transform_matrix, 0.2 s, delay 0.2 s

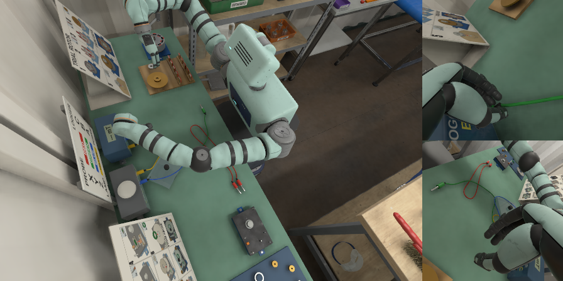R 415 -297 203, 0 0 -100, 0 100 0, 23, tips 13 22 104, 18 57 105, 3 57 105. L 597 -124 42, 1 1 -100, 0 100 1, 11, tips 13 -30 104, 17 -53 105, 4 -53 105. Base. Camera 551 390 859, -27 -35 -90, -90 43 10
right matrix: -1.000 0.002 0.004 0.415 0.002 1.000 -0.002 -0.297 -0.004 -0.002 -1.000 0.203; gripper: 0.023; thumb: 0.013 0.022 0.104; index: 0.018 0.057 0.105; middle: 0.003 0.057 0.105
left matrix: -1.000 -0.004 0.006 0.597 -0.004 1.000 0.008 -0.124 -0.006 0.008 -1.000 0.042; gripper: 0.011; thumb: 0.013 -0.030 0.104; index: 0.017 -0.053 0.105; middle: 0.004 -0.053 0.105
base: 0.000 0.000 0.000

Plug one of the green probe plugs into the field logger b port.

right thumb: 0.013 0.021 0.104; middle: 0.003 0.058 0.105
left matrix: -1.000 -0.004 0.004 0.602 -0.004 1.000 0.007 -0.124 -0.004 0.007 -1.000 0.042; gripper: 0.000; thumb: 0.014 -0.044 0.099; index: 0.017 -0.042 0.102; middle: 0.004 -0.047 0.103
